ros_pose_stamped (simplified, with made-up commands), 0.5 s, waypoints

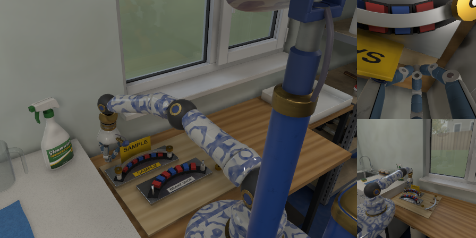R 701 157 57, 5 7 -100, 15 99 7, 12, tips 0 -14 146, 13 7 146, -11 7 146. Base. Camera -281 491 905, 69 -47 -55, -56 -83 1
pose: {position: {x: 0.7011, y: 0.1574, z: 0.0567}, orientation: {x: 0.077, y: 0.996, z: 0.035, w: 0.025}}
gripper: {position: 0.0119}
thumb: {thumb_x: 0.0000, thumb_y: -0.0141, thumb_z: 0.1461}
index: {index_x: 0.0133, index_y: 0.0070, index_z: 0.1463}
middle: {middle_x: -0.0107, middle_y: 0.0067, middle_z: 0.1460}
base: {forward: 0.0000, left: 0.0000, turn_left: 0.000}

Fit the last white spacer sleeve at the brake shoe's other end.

pose: {position: {x: 0.6498, y: 0.1475, z: 0.1435}, orientation: {x: 0.083, y: 0.996, z: 0.034, w: 0.025}}
gripper: {position: 0.0002}
thumb: {thumb_x: 0.0000, thumb_y: -0.0021, thumb_z: 0.1398}
index: {index_x: -0.0031, index_y: -0.0022, index_z: 0.1368}
middle: {middle_x: 0.0042, middle_y: -0.0024, middle_z: 0.1370}
base: {forward: -0.0002, left: 0.0000, turn_left: 0.000}
